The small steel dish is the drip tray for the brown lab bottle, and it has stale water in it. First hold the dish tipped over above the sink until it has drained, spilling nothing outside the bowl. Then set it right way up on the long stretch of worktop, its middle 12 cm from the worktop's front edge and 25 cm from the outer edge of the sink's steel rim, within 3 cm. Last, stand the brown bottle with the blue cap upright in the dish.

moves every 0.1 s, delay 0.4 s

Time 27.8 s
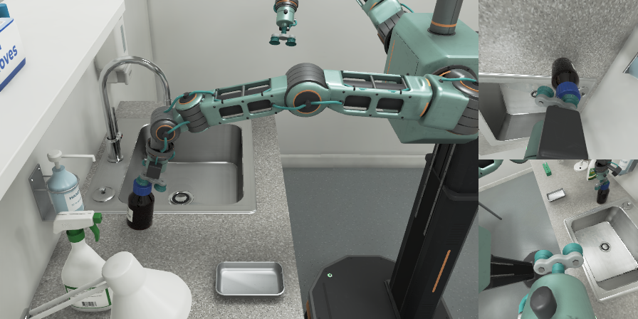C535 R531617568490571430401497511040e585576665 L443679476473596501404473502000e536609474

hold
hold
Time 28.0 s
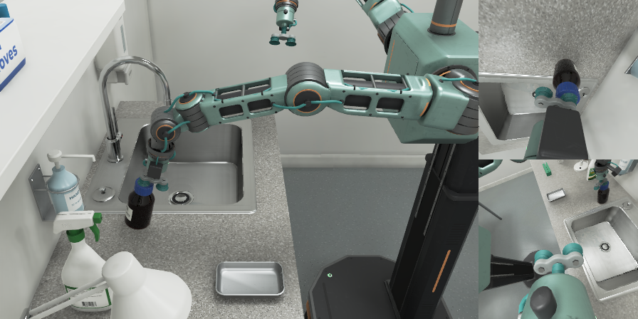C535 R531617568490571430401497511040e585576665 L443679476473596501404473502000e536609474

L503495498
L505488496
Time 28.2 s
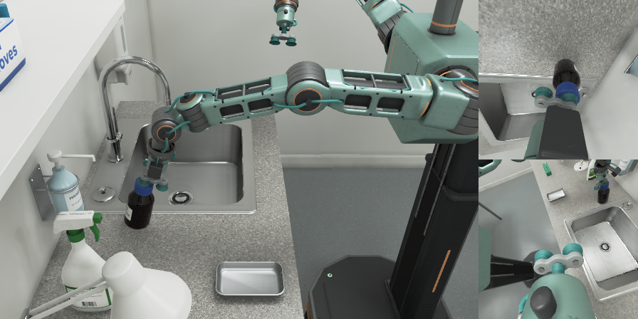C535 R531617568490571430401497511040e585576665 L443679476472596501404472502000e536608474

L511480492500500496500
L519475487500500495500
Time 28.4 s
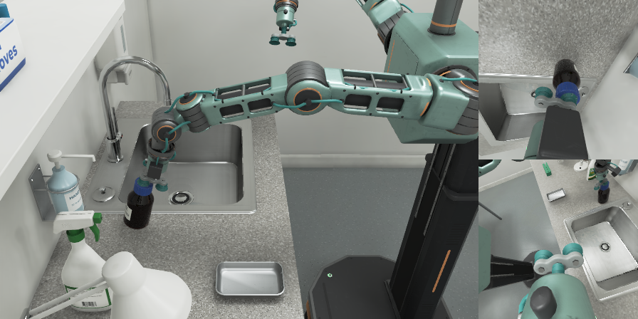C535 R531617568490571430401497511040e585576665 L443679476472596501404472502000e536608474

L528477480500500494500
L536483474500500492500
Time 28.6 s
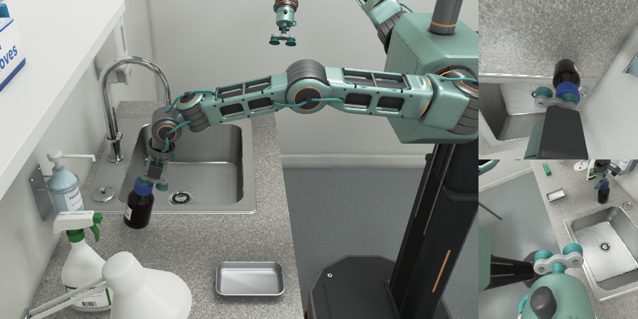C535 R531617568490571430401497511040e585576665 L443678476472596501404472502000e536607474

L541489469500500490500
L543492467500499490500
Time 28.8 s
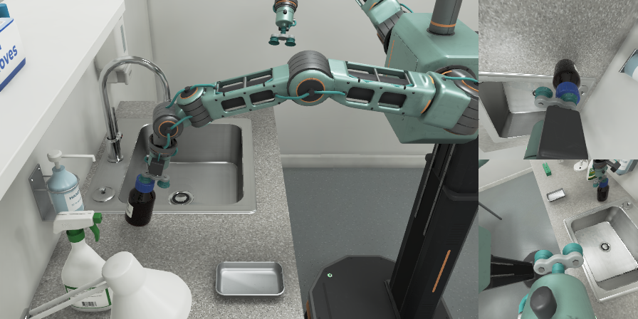C535 R531617568490571430401498511040e585576665 L446674474473596501404473502000e537601472

L543494467500499491500
L544496468500500491500
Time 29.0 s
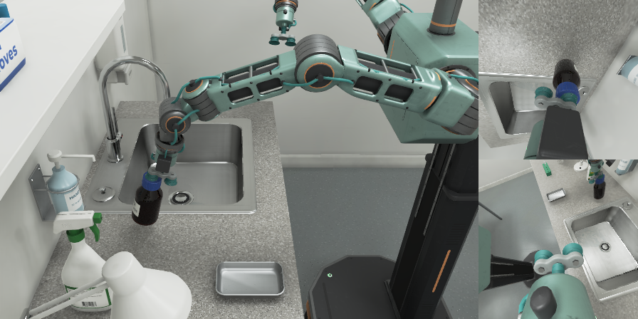C535 R531617568490571430401497511040e585576665 L452669470475597501403475502000e539591469

L544498468500500491500e516479485
L544499467500500491500
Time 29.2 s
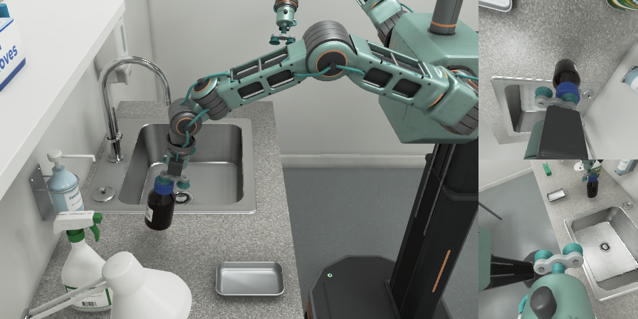C535 R531617568490571430401497511040e585576665 L461667463480598501402480502000e543582464

L544499467500500491500
L543499467500500492500
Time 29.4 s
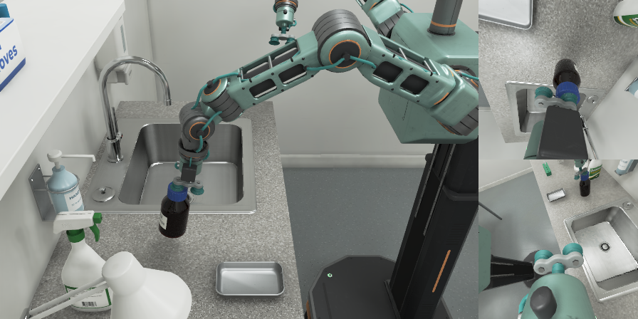C535 R531617568490571430401497511040e585576665 L470666456483599500401483502000e547575459

L543501467500500492500
L543503468500500492500
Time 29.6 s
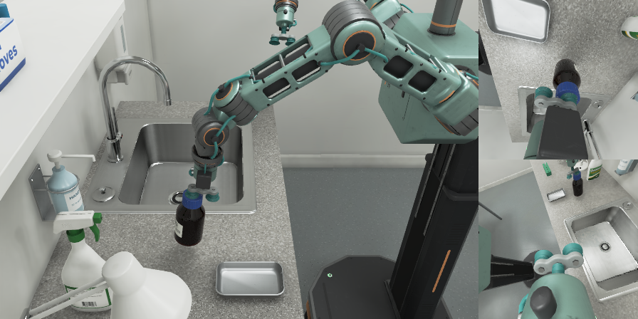C535 R531617568490571430401497511040e585576665 L480666449487599500401487502000e551570455

L539505471500500493500
L533506476
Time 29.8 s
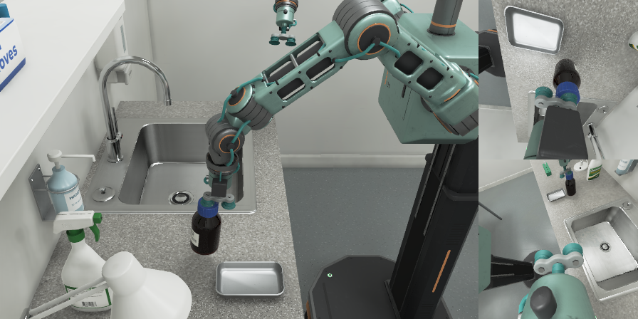C535 R531617568490571430401497511040e585577665 L489666442491600500400491502000e556565451

L523505483499500495500
L514504489
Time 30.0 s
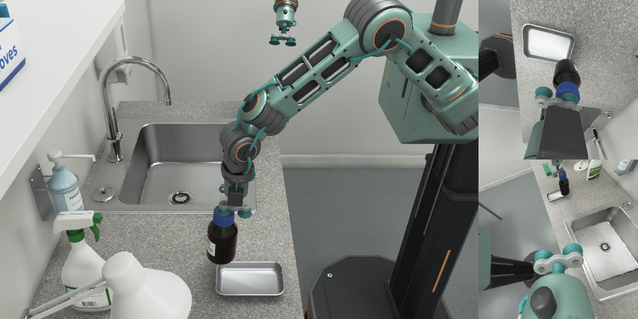C535 R531617568490571430401497511040e585577665 L498667435494600501400494502000e560562446

L506502495
L502500499500500496500
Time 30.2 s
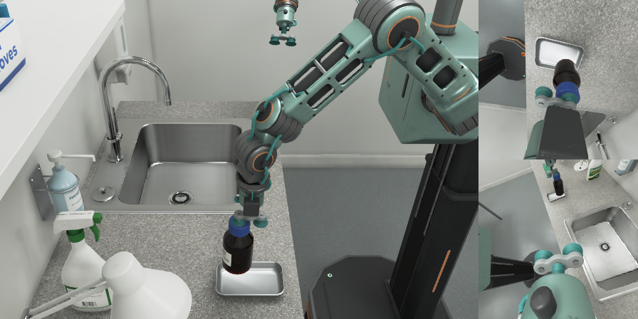C535 R531617568490571430401497511040e585577665 L507668429496600501400496502000e563560443

hold
L501499500500500496500
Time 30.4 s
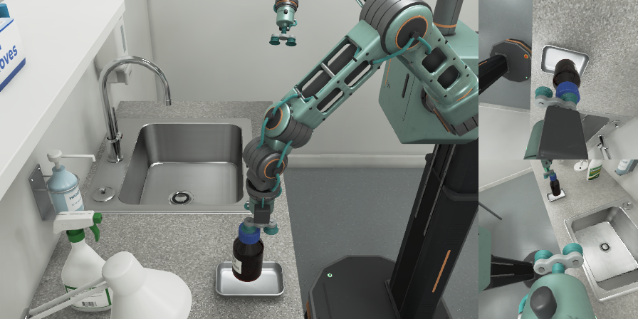C535 R531617568490571430401497511040e585577665 L511669426497600500400497502000e565559440

hold
L500499500
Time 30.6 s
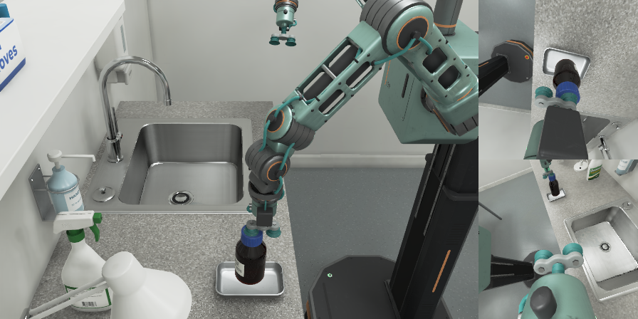C535 R531617568490571430401497511040e585577665 L512670425498600500400498502000e566559440

hold
L500501499
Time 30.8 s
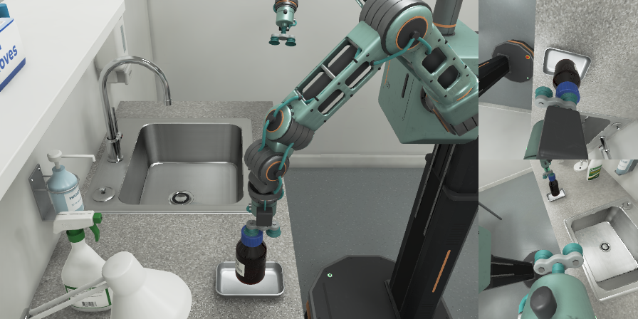C535 R531617568490571430401497511040e585576665 L512670425499600500400499502000e566559440

L500503498499500496500
L500504497
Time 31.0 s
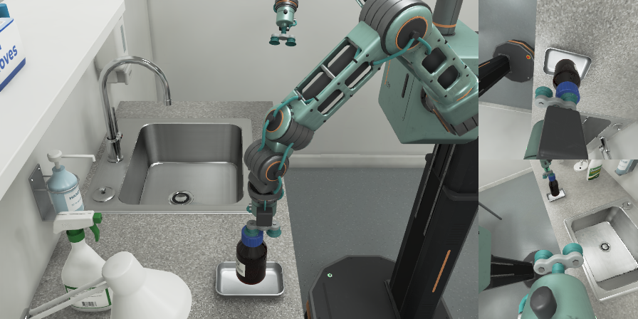C535 R531617568490571430401497511040e585576665 L512670425499600500400499502000e565559440

L500505498500500497500
L500505499
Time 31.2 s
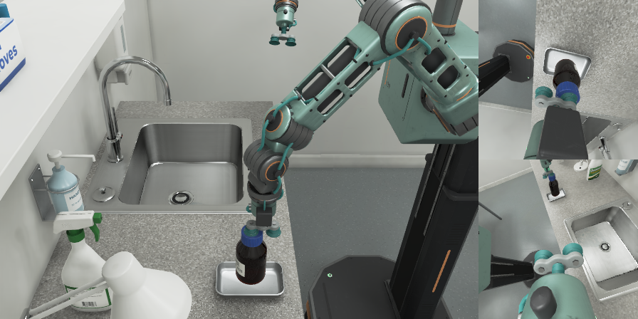C535 R531617568490571430401497511040e585576665 L512670425499600500400499502000e565559440

L500505500
L501505500
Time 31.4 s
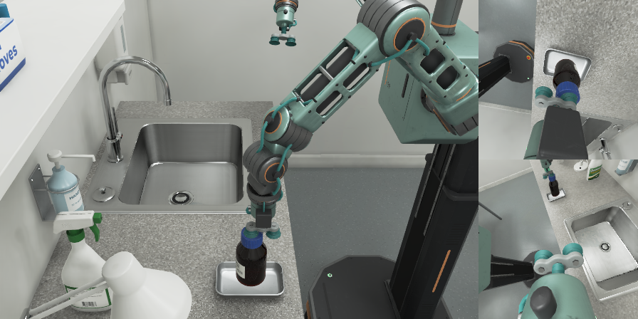C535 R531617568490571430401497511040e585576665 L511671425500600500400500502000e565560440

L501505500
L501505500
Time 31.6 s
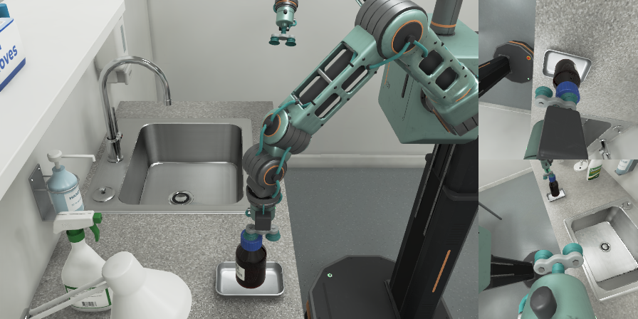C535 R531617568490571430401497511040e585576665 L511672424500600500400500502000e564561440

L500504500
L500504500
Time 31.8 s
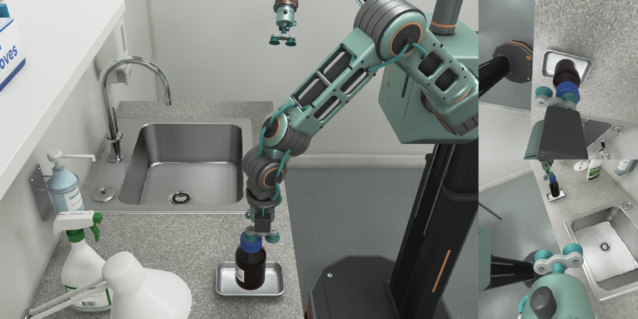C535 R531617568490571430401497511040e585576665 L511673424500600500400500502000e563562439

L501505500
L501505500
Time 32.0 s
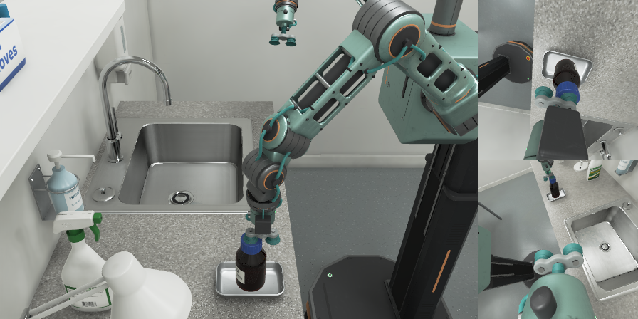C535 R531617568490571430401497511040e585576665 L511674424500600500400500502000e563563439

L501505500
L501499500
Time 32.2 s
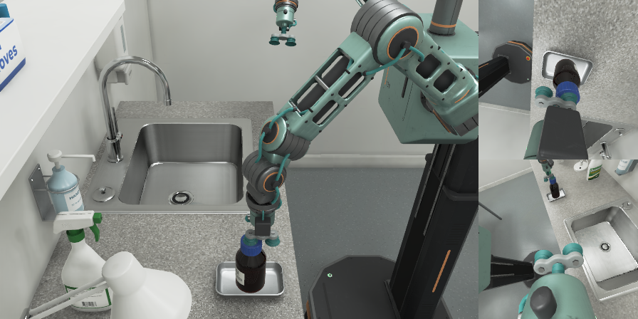C535 R531617568490571430401497511040e585576665 L511675424500600500400500502000e562563439

hold
hold
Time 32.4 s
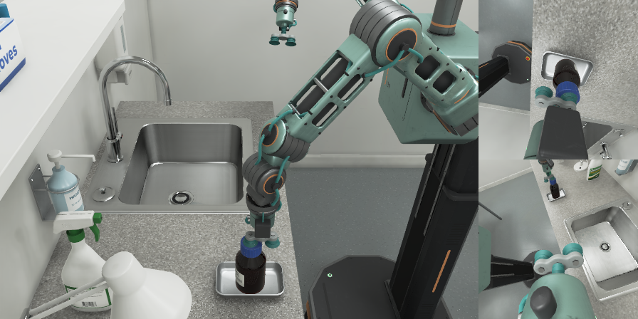C535 R531617568490571430401497511040e585576665 L511677424500600500400500502000e562564439

hold
hold
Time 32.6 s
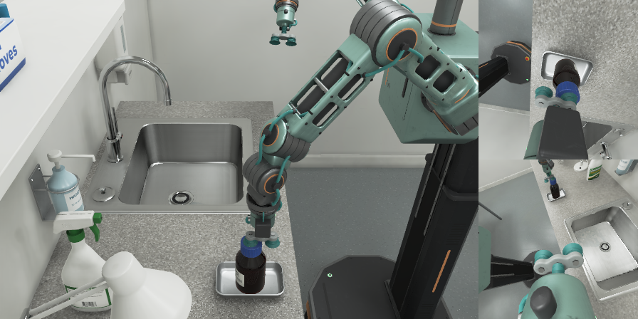C535 R531617568490570430401497511040e585576665 L511677425499600500400499502000e562564439

hold
L500499500
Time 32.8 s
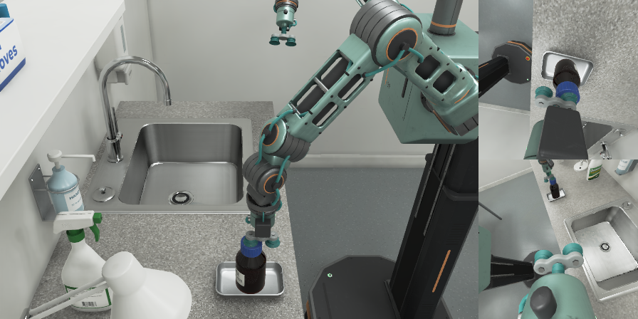C535 R531617568490571430401497511040e585577665 L511677424500600500400500502000e562564439

hold
L500500500500500500530
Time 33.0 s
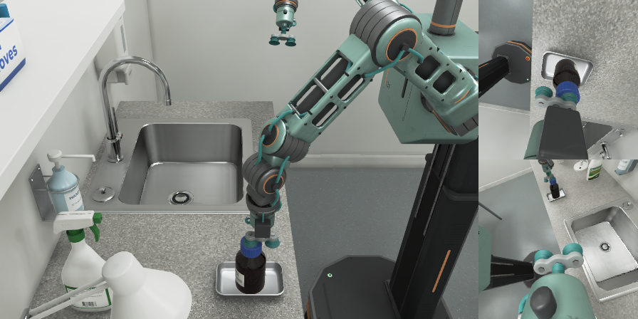C535 R531617568490571430401497511040e585577665 L511676424500600500400500502000e562564439

hold
hold
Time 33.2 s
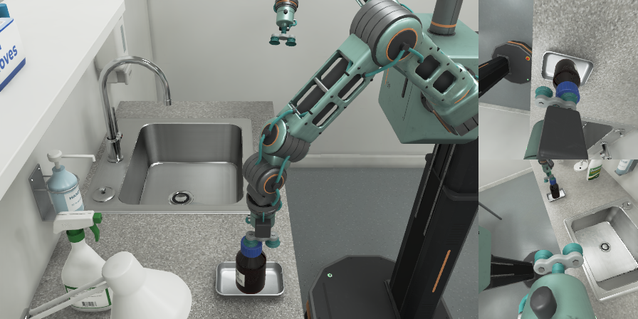C535 R531617568490571430401497511040e585576665 L511676424500600500400500502000e562564439

hold
hold
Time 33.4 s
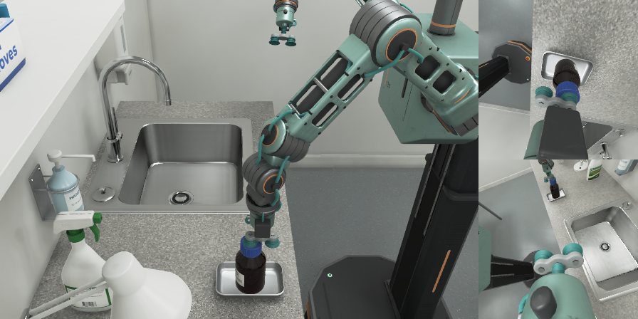C535 R531617568490571430401497511040e585576665 L511676424499600500400499502000e562564439

hold
hold
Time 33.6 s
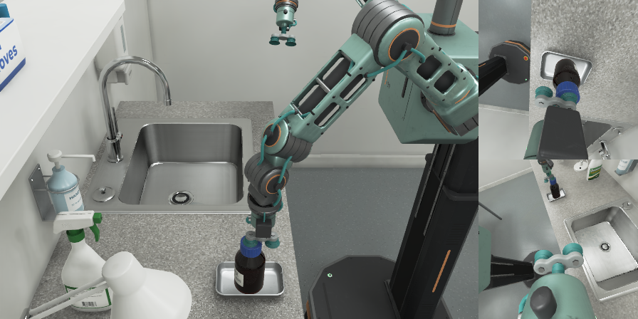C535 R531617568490571430401497511040e585576665 L511676424498600500400498502040e563564438

L501495500
L501489500
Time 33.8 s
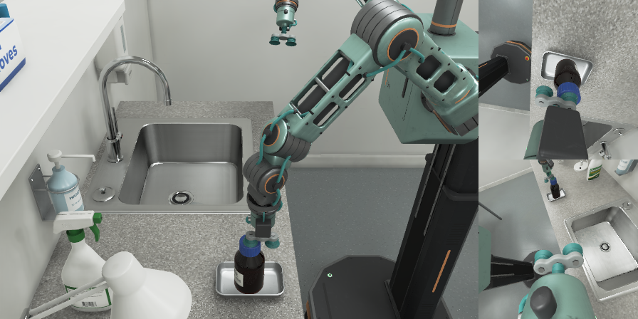C535 R531617568490571430401497511040e585576665 L511676424499600500400499502040e562564438

L503479501499500503500
L507470503497500507500
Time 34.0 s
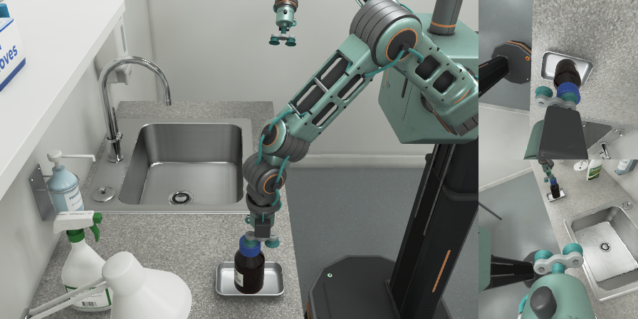C535 R531617568490571430401497511040e585576665 L511676424500600500400500502040e562564439

L512469505495500511500
L515475506494500514500
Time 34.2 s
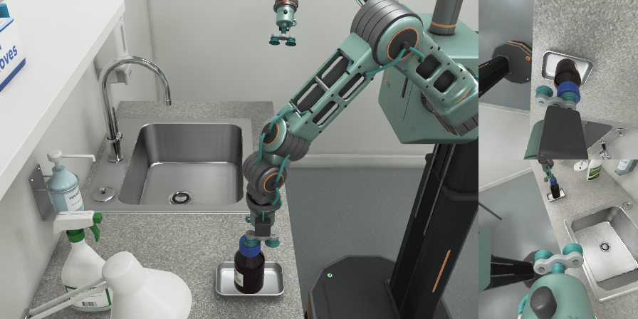C535 R531617568490571430401497511040e585576665 L511675424500600500400500502040e562563439

L515479507494500515500
L515481506494500515500
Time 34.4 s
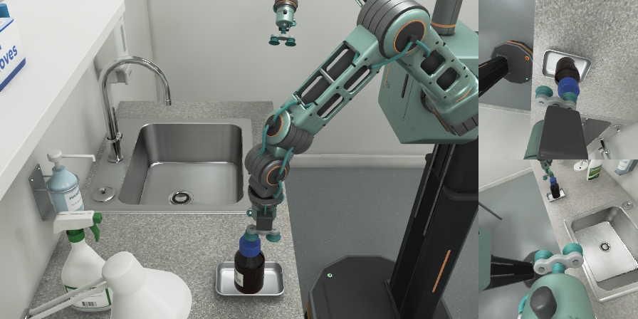C535 R531617568490571430401498511040e585576665 L512670425497600499400497502040e565560439

L512484505494500513500
L509487504496500510500
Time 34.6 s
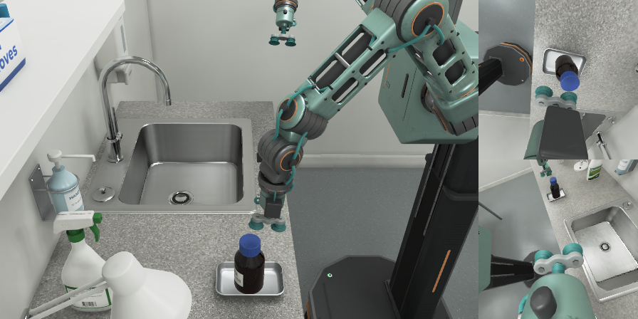C535 R531617568490571430401497511040e585576665 L515663426487599495401487502040e571554441

L506493503498500505500
L502498501499500502500
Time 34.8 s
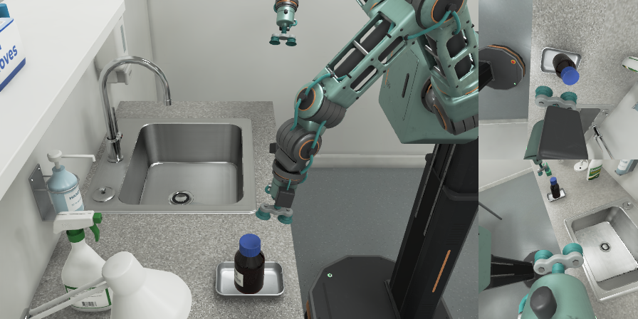C535 R531617568490571430401497511040e585576665 L518659427476597490403476503040e578548442

hold
hold
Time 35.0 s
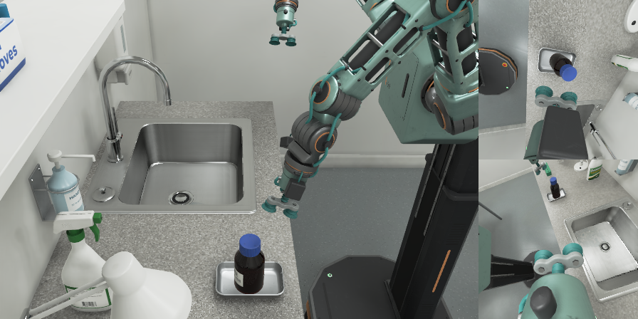C535 R531617568490571430401497511040e585576665 L521656428467593486406467505040e584544443

hold
hold
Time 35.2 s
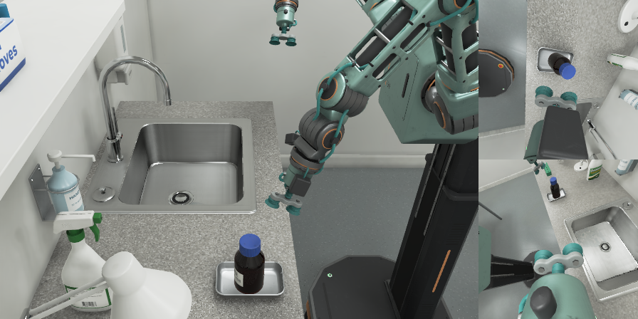C535 R531617568490571430401497511040e585576665 L522654429464592485407464505040e586542443

hold
hold
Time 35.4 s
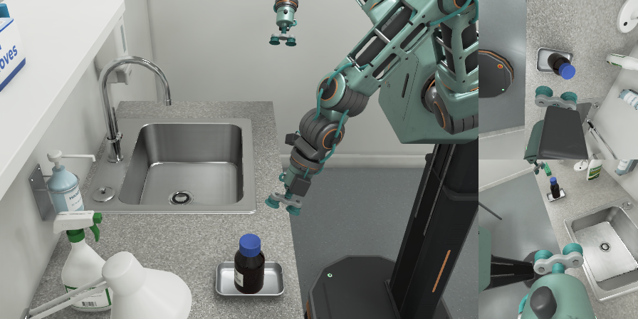C535 R531617568490571430401497511040e585576665 L522654429464592485407464505040e586542443

hold
hold
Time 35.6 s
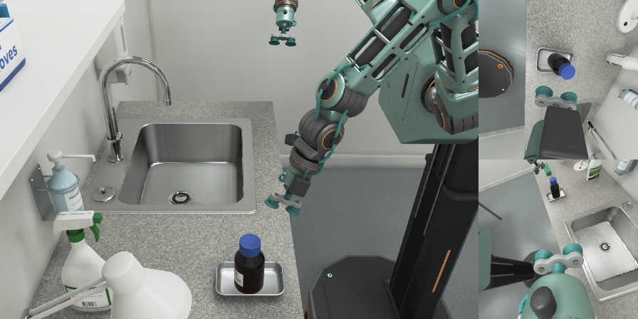C535 R531617568490571430401497511040e585576665 L522655429464592485407464505040e586542443

hold
hold
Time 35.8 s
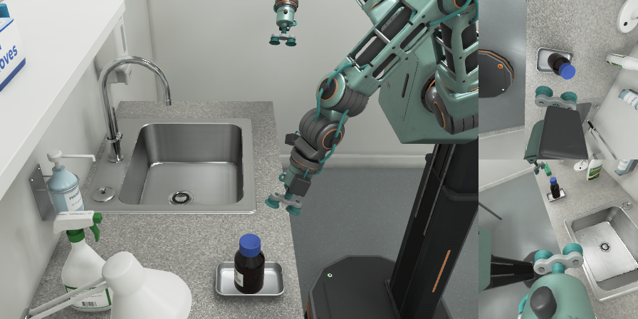C535 R531617568490571430401497511040e585576665 L522654429464592485407464505040e586542443

hold
hold
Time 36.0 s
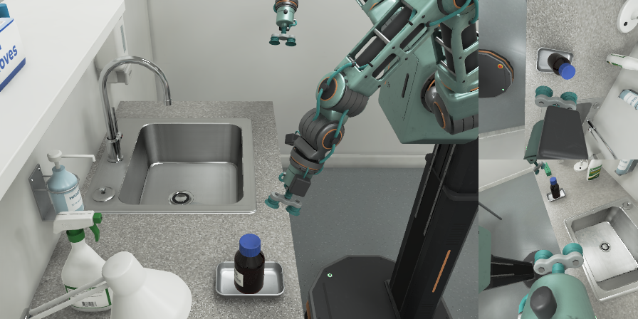C535 R531617568490571430401497511040e585576665 L522654429464592485407464505040e586542443

hold
hold
